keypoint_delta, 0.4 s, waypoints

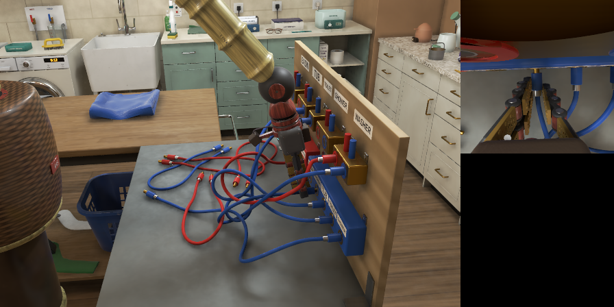R 160 550 922, 24 97 2, 8 0 -100, 16. Base. Camera 664, -2 44 90, 100 4 0

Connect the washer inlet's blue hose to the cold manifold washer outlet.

R514497514497502461495498492 B500500500
